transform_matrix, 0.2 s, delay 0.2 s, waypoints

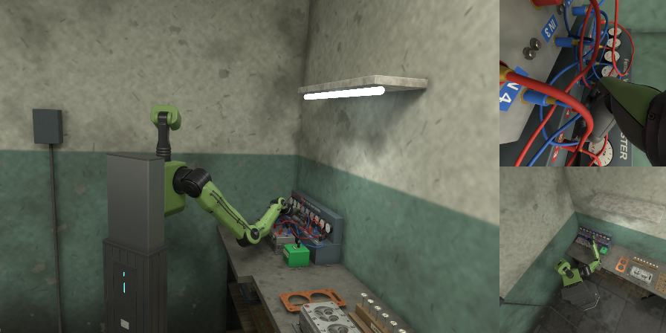R 635 -490 926, 22 -79 -57, 96 28 -1, 15, tips 17 26 107, 17 69 108, 6 44 75, -10 40 66. Base. Camera -1015 -1002 1513, 87 46 -16, 48 -88 5
matrix: -0.165 0.961 0.223 0.635 0.549 0.277 -0.788 -0.490 -0.819 -0.007 -0.573 0.926; gripper: 0.015; thumb: 0.017 0.026 0.107; index: 0.017 0.069 0.108; middle: 0.006 0.044 0.075; ring: -0.010 0.040 0.066
base: 0.000 0.000 0.000

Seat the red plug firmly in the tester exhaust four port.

matrix: -0.161 0.958 0.236 0.627 0.548 0.285 -0.786 -0.458 -0.821 0.003 -0.571 0.968; gripper: 0.024; thumb: 0.016 0.020 0.107; index: 0.016 0.076 0.108; middle: 0.007 0.043 0.074; ring: -0.010 0.041 0.066
base: 0.000 0.000 0.001
